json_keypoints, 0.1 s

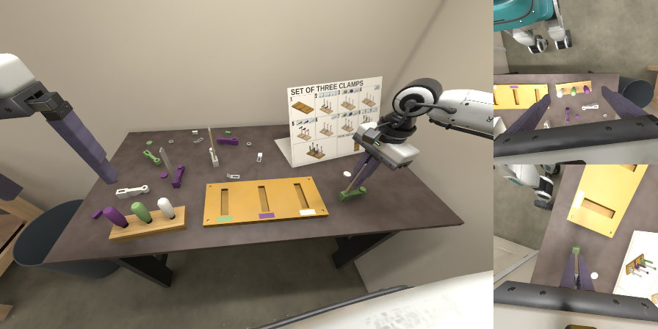R 394 -416 933, 0 0 -100, 100 9 0, 6. L 376 230 1130, 0 0 -100, 0 100 0, 128. Base. Camera 149 -18 1341, 68 -15 -72, -22 -97 0
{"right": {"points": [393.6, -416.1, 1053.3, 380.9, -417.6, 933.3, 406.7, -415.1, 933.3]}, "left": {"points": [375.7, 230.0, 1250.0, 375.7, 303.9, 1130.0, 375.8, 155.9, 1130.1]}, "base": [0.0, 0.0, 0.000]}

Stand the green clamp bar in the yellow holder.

{"right": {"points": [394.0, -414.1, 1064.3, 384.3, -415.3, 944.3, 404.2, -413.5, 944.3]}, "left": {"points": [375.7, 229.9, 1249.8, 375.7, 303.8, 1129.7, 375.8, 155.8, 1129.8]}}
